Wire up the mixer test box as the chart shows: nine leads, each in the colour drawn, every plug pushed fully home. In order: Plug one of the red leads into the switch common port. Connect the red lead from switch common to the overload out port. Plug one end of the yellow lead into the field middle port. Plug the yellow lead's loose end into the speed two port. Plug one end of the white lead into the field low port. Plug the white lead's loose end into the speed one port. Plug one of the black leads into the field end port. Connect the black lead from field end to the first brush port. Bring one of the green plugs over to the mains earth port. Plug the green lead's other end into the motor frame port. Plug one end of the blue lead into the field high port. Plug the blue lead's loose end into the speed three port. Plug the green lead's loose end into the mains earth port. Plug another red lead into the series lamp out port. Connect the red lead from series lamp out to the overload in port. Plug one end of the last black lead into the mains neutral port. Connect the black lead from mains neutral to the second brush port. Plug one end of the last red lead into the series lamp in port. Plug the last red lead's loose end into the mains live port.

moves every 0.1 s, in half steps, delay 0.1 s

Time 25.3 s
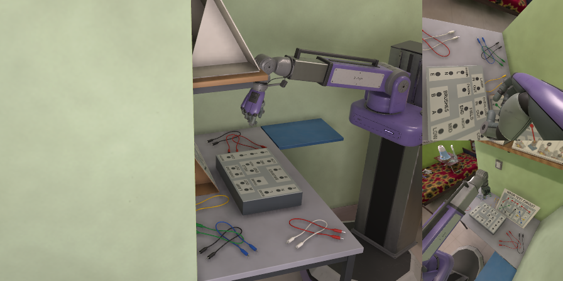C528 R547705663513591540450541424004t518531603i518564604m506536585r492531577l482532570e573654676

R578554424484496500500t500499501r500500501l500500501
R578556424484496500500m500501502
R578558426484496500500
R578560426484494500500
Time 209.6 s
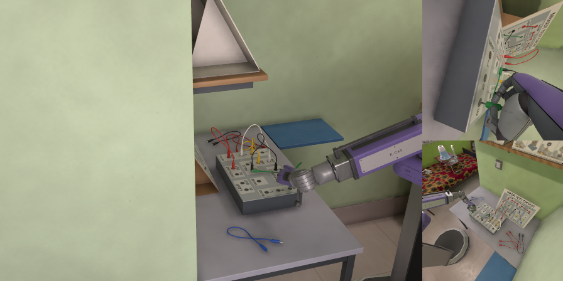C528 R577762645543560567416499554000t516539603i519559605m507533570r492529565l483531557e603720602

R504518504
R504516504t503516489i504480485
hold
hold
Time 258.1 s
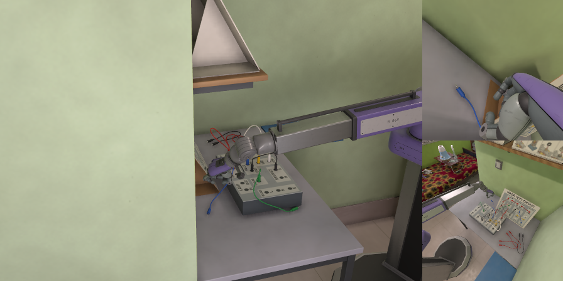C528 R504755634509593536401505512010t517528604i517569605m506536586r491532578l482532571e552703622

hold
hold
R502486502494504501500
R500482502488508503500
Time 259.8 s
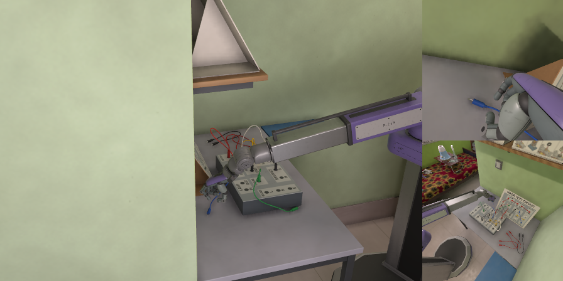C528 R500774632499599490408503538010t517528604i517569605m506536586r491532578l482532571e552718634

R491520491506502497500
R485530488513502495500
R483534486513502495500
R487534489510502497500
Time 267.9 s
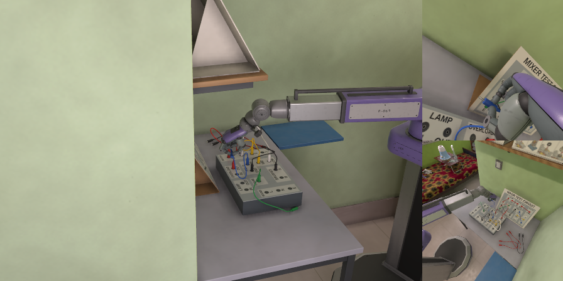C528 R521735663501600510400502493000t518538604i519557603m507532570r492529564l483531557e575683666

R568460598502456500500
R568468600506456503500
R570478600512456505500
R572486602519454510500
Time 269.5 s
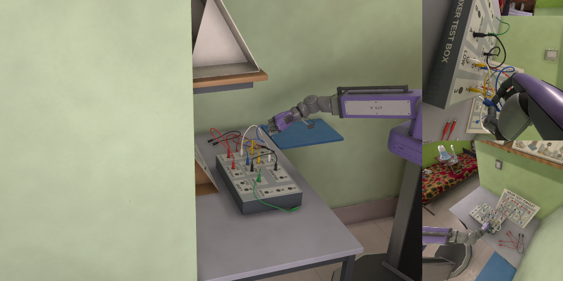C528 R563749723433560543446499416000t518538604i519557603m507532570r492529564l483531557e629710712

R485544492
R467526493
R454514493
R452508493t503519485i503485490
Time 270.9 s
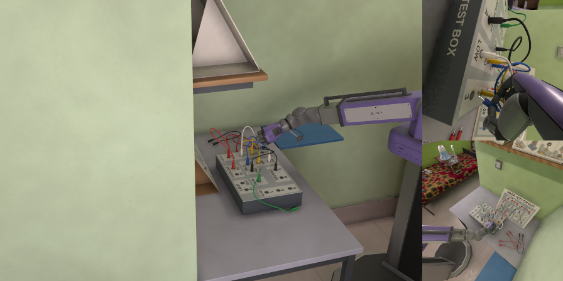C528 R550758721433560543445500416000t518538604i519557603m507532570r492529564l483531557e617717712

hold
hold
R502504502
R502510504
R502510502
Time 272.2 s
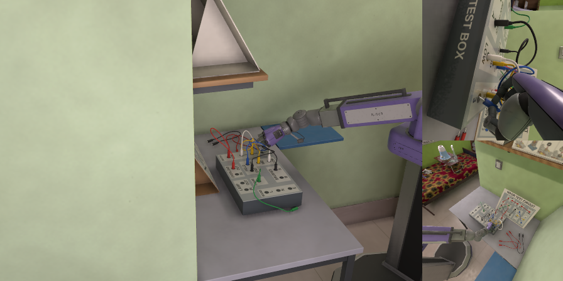C528 R552761721433560544445500416000t518538604i519557604m507532570r492529564l483531557e619720711

R511500491
R511502491
R509502493
R507502495
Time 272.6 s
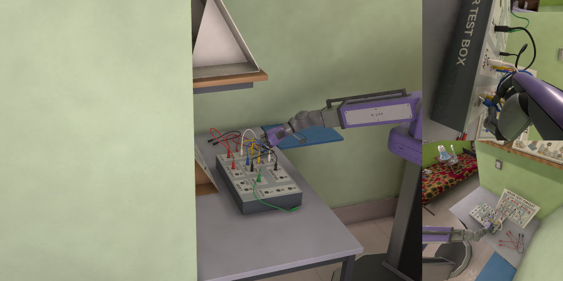C528 R554762719433560543445500416000t517538604i519557604m507532570r492529564l483531557e621720710

hold
hold
hold
R500496500
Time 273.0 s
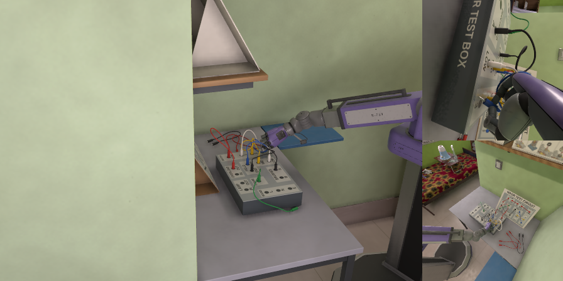C528 R554762719433561543445500416000t517538604i519557604m507532570r492529564l483531557e621720710

R500490500
R500486500
R498486502
R491492505
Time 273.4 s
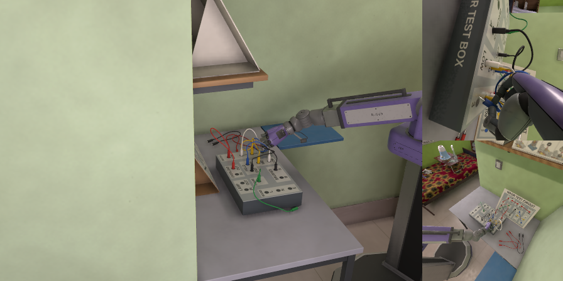C528 R554759719433560544445500416000t518538604i519557603m507532570r492529564l483531557e621718710

R483496508
R477496512
R479496512
R487496507
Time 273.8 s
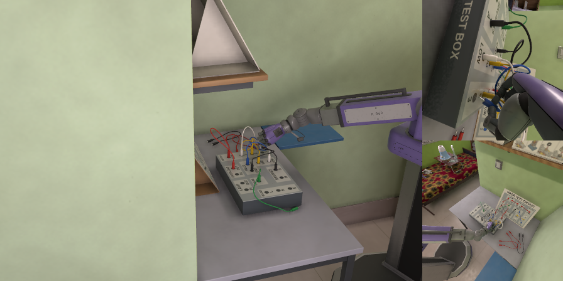C528 R550759721433560543445500416000t518538605i519556603m507532570r492529564l483531557e617718712

hold
hold
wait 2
R498506498
R496510498
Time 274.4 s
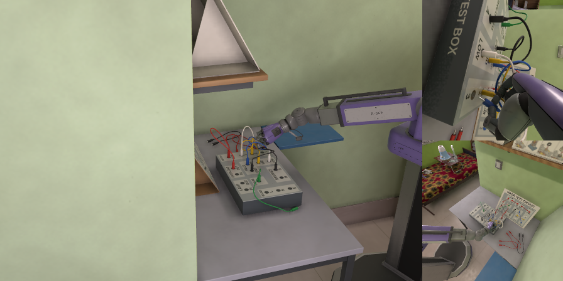C528 R549759722433560544445500416000t518538605i519556603m507532569r492529564l483531557e617718712

R496512498
R500508500
R500508500
R500508498
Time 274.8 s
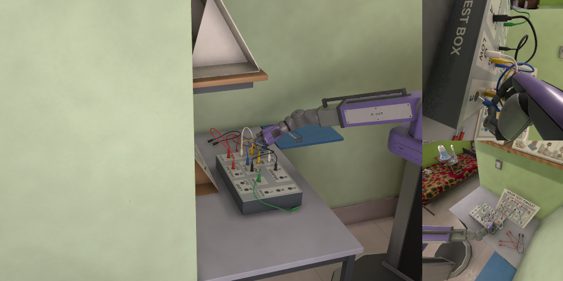C528 R549761722433560543445500416000t518538605i519556603m507532569r492529564l483531557e616720712

R504504496
R508502497
R508498497
R509498495
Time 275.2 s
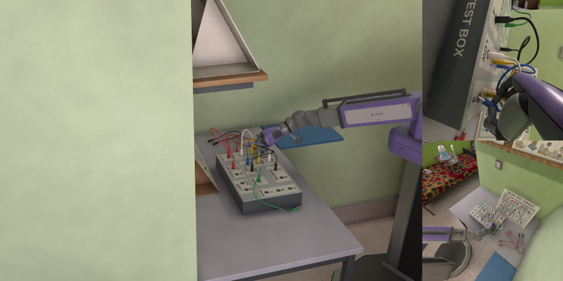C528 R550762721433560543445500416000t517538605i519556604m507532569r492529564l483531557e617720712

R511498493
R511500493
R513500493
R513502493
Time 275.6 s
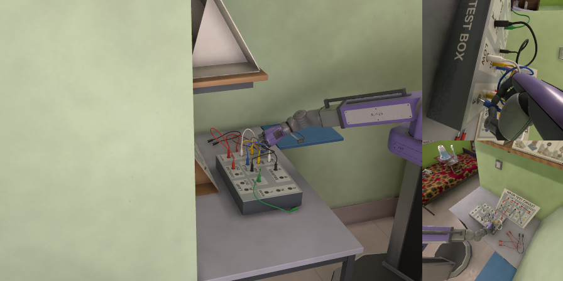C528 R552761720433560544445500416000t516538605i519556604m507532569r492529564l483531557e619720711

R513504493
R511504495
hold
R504502496
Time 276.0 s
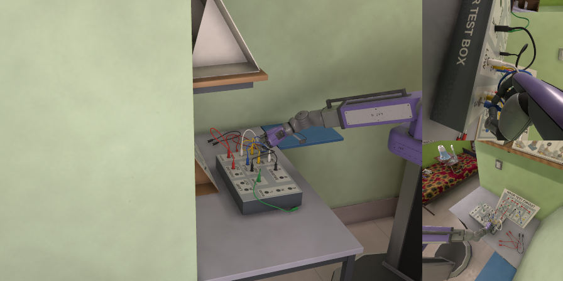C528 R554762719433560544445499416000t516538605i519557604m507532569r492529564l483531557e621720710

hold
hold
hold
hold
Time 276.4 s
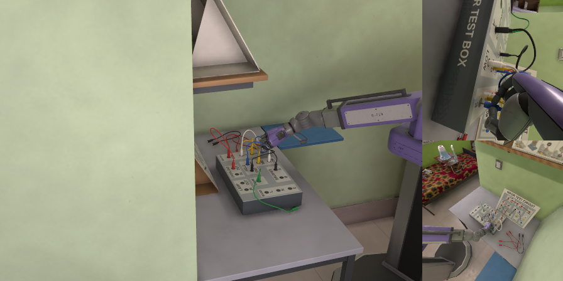C528 R554762719433560544445500416000t516538605i519556604m507532569r492529564l483531557e621720710

hold
R502502500
R502506500
R502508498
R502508498
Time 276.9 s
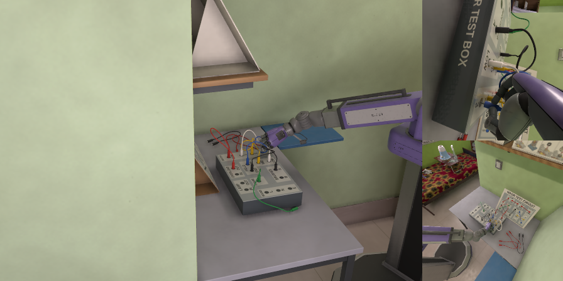C528 R554762719433560544445500416000t516538605i519557604m507532569r492529564l483531557e621721710

R502510498
R502512500
R500514500
R500516500
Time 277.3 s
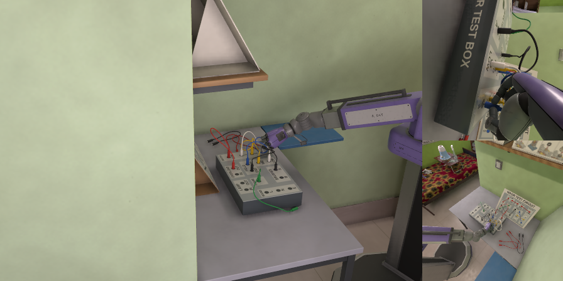C528 R554764719433560543445499416000t515538604i519557604m507532569r492529564l483531557e621722710

hold
hold
hold
hold
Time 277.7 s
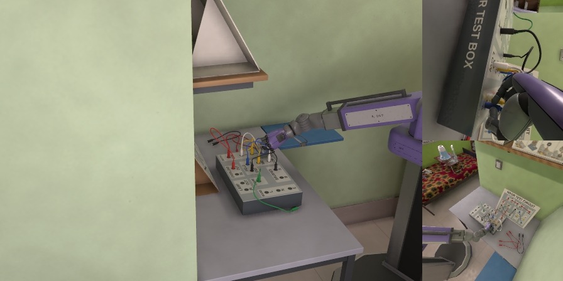C528 R554765719433560543445499416000t515538604i519557604m507532569r492529564l483531557e621722710

R498506500
R498508502
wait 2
R498506502t505517489i504485489m500500502r499500500l500500502
R498502502t504508496i501494495m500502505r499500504
Rt502496500i499506500m500503513r499501507l500500507
R500500500t502492499i498510502m500502510r499502508l500501509
R513488491t502491500i498511503r499502510
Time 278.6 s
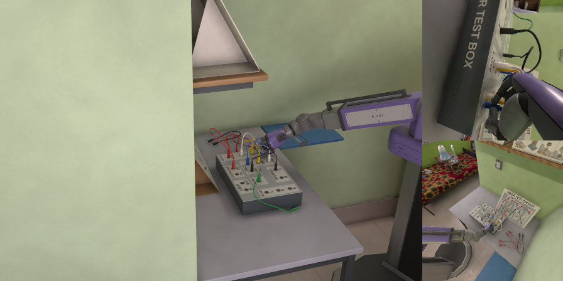C528 R554765719433560543445500416000t516534603i518562604m507535580r492530571l483531563e621722710

R526470483t501492501m499501503r500502509
R539456472t501497501i500502500m499501503r500501505l500501502
R541450470t500502500i500497499m499501505r500500501l500501505
R520448486t500505500i501495499m500501504r500500499
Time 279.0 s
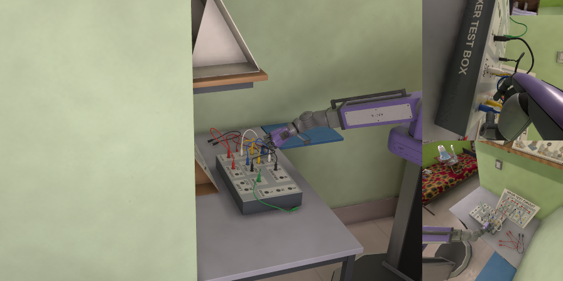C528 R561757715433560544445500416008t518528604i518567605m506535584r491532579l482532568e628715705

R489448505t500505500i501495499
R468436517i501495499
R460420516i500495499
R463402508t500501500i500495499
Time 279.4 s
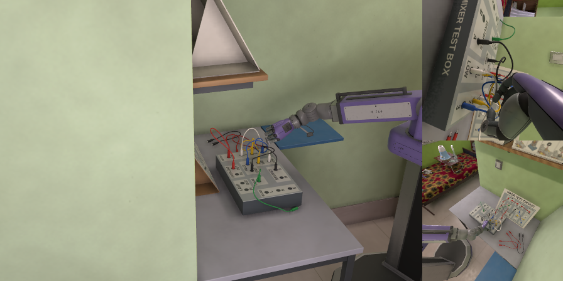C528 R557744717433561544445500416000t518533604i519560604m506536587r491532579l482532570e624705707

R468388495t500502500i501496499
R468386477t500503500i501496499
R464392456t500504500i501496499
R461410434502506502500t500504499i500496499
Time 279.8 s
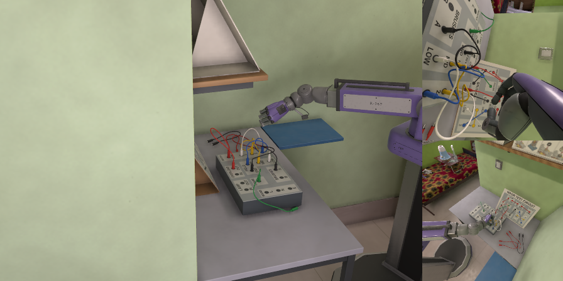C528 R550722713434561544445500416000t518536604i520555603m506536587r491532579l482532570e618687704

R459426413502514502500t500504500
R461446395502518500500t500503500
R466460386502520500500t500503500
R474476381504522500500t500503500
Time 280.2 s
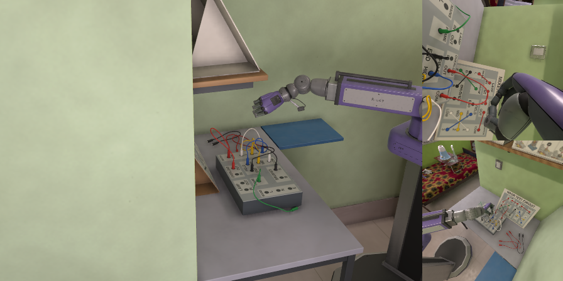C528 R542710693440561552436502424000t517540604i520553603m506536587r491532579l482532570e612677684

R481484375504524502500t500503500
R491494372502524502500
R499502373502522500500t500500498i500498499m500500499r500499498l500500499
R507512378502522498500i501497498m500499496r500499496l500500497
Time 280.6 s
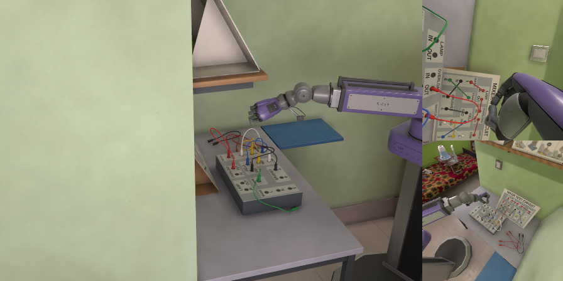C528 R539708671448559561425502434000t517542605i520554603m506536587r491532579l482532570e610676657

R515520379502524498500m500498496l501499497
R522528384502526500500t501501499m500498496r500499496l501499496
R530536386502528500500m500499496r500499496
R535548395502528498500r500499496l501500498
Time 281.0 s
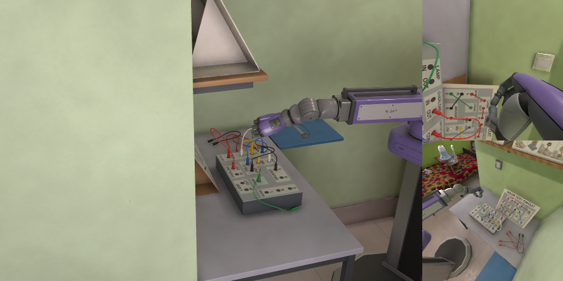C528 R544714644462558572413504450000t518540604i520552602m506534581r491530574l483531565e610681630

R540558406502526498500t500502499m500500497r500499496
R542574420502526498500l500500499
R545588434500524498500m500499499r500500497
R543602452500520498500
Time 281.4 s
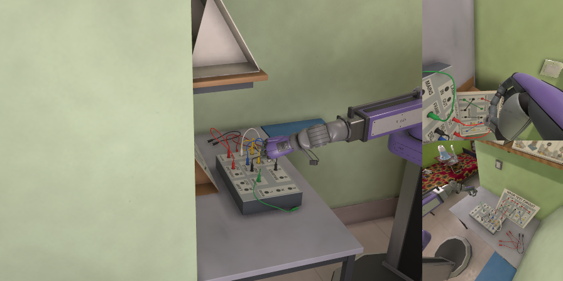C528 R553729626476557578406505467000t518540604i520552602m506534579r492530572l483531563e613693610

R540608468500514498500
R536614484
R533614495
R532606505
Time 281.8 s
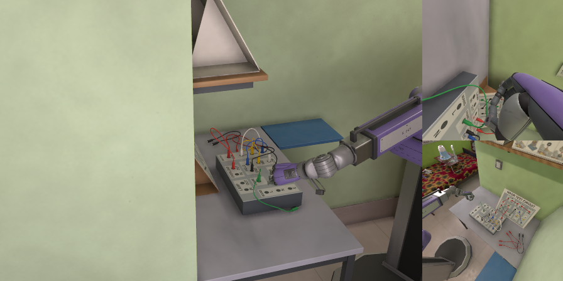C528 R561752622481556580404506473000t518540604i520552602m506533579r492530571l482531563e617712604

R527594509498500498500
R521578510
R515560508
R510532505
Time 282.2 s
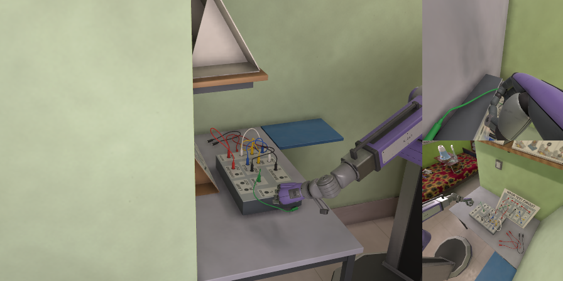C528 R565769623481557580404506473000t518540604i520552602m506533579r492530571l482531563e620726605

hold
hold
hold
hold
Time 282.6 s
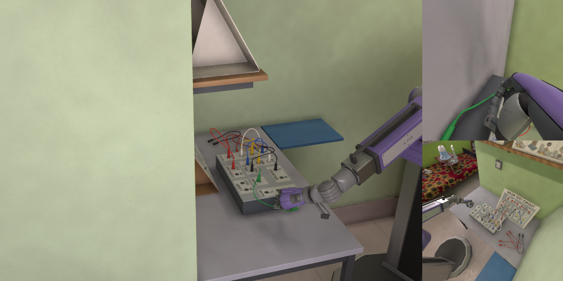C528 R566770624481557580404507473000t518540604i520552602m506533579r492530571l482531563e621727605

hold
R500498502
hold
R500498502
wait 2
R502508516502500500500
R505518531506500501500
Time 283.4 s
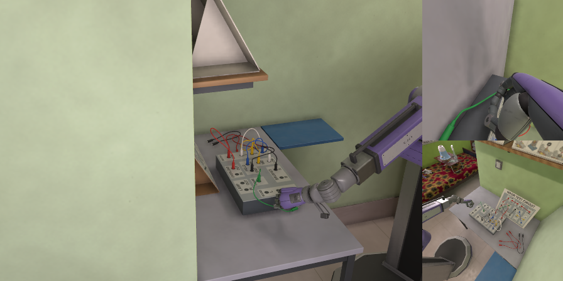C528 R566771625481557580404507473000t518540604i520552602m506533579r492530571l482531563e621727606

R506524539508500503500
R504524537506500503500
R503524524
R503524510502500500500
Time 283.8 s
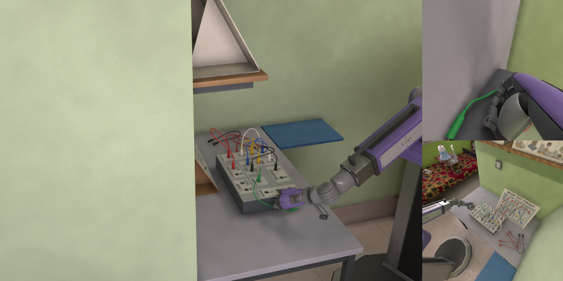C528 R567776632480553582404507473000t518540604i520552602m506533579r492530571l482531563e622732611

R502524504
R500524502
R500524502
R502524502t500505497i500496497r500500499l501500501
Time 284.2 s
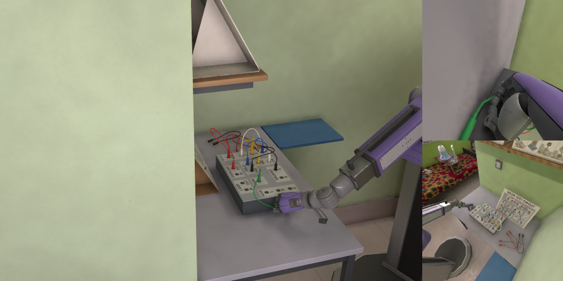C528 R567782632480553583404507473000t518540604i520552602m506533579r492530571l482531563e622737611

R514514501t502512492i502490493m500500499r500500498
R524504502t503517488i504486489m500500497r500500496l501500498
R532500503t503517488m500499496r500499496l501500497
R530500501m500499496r500499496l501500497
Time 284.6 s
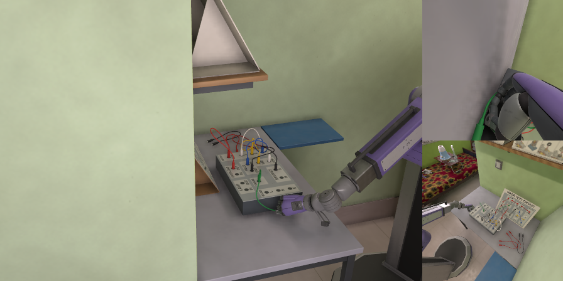C528 R571783632480553583404507473000t517542603i520551601m507533576r492529569l483531561e625739611

R527500489m500499496r500499496l501500497
R523500476i503486489m500500496r500500496
R519500468l500500498
R518498466m500500498r500500497
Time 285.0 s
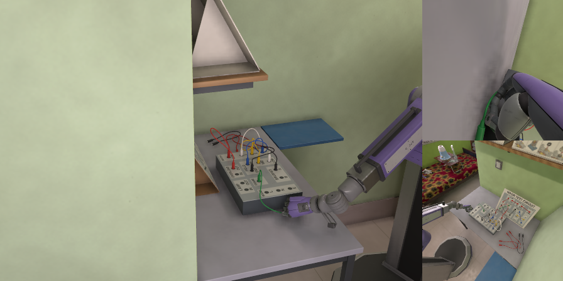C528 R576783628480553583404507473000t517542603i520551601m507533571r492529565l483531557e630739608

R516498459i503486488
R513500453l501500500
R509500449
R509500449
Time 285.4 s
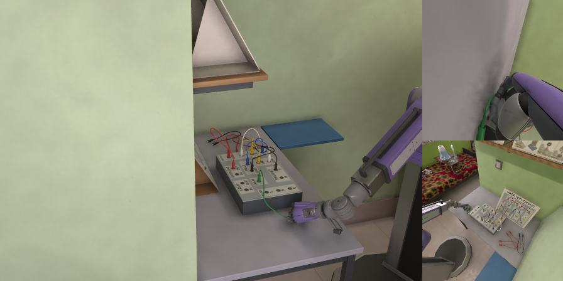C528 R579783619480553583404507473000t517542603i520550601m507532570r492529564l483531556e631739600

R510498447
R509498451
R505500470
R503500490
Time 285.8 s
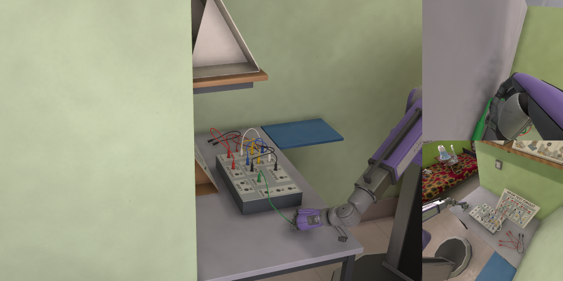C528 R580783609480553583404507473000t517542603i520550601m507532570r492529564l483531556e632739592

hold
hold
hold
R500482502t503514490i503489490m500500501r499500500l500500502
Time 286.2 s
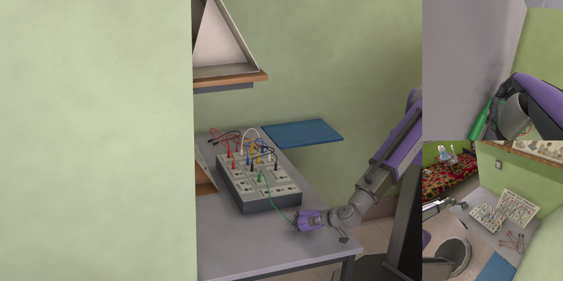C528 R581783609481553583404507473000t517542603i520550601m507532570r492529564l483531556e632739592

R498464500500498500500t501505497i500499498m500500505r499500503l501499504
R487460491496494500500t500493501i498512502m500502509r499502510l500500507
R478464480492488497500t500488502i498516504m500502510r500501508l500501509
R472468475484476494500r500501505
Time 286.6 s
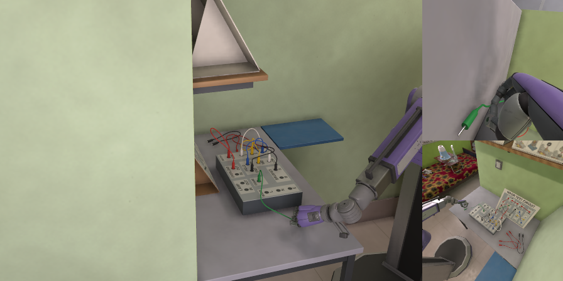C528 R578776607478555580405507469000t517537603i519561603m507534579r492530572l483531563e632732592

R472472477479464492500t501491502i499507502m500501503r500501503
R474474479473456487500t500496500m500501503r500501503l500501502
R478478484470450483500m500501503r500501503l500501502
R481482488470446481500m500501503l500501502
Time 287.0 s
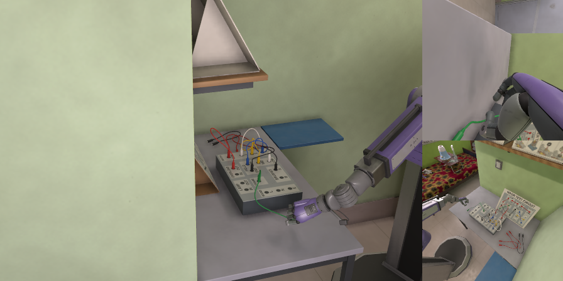C528 R572772601462572558422508438008t517528604i518567605m507535584r492531577l482532568e630722602

R486486495472446479500m499501503l500501504
R492488501476450477500
R495490506478454478500l500500502
R501492508480454476500
